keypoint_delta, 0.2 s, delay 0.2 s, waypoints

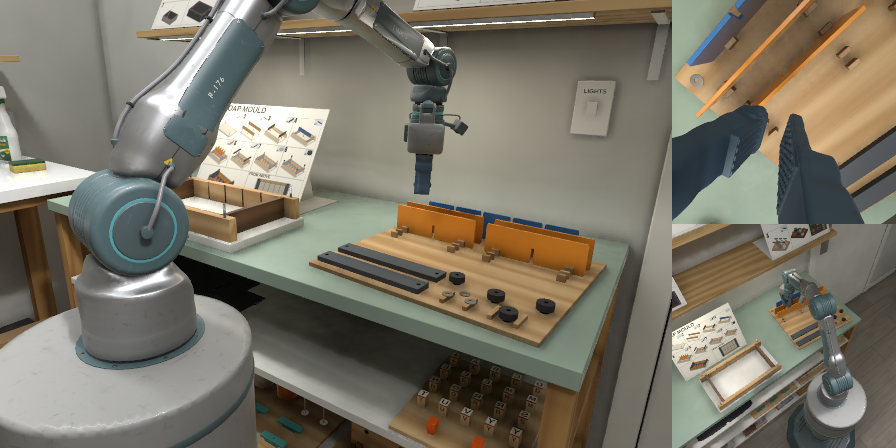R 187 235 998, -1 100 0, -19 -1 -98, 15. Base. Camera 359, 0 30 95, 100 -1 0

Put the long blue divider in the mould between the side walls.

R613501489510501493491501510 B501500500
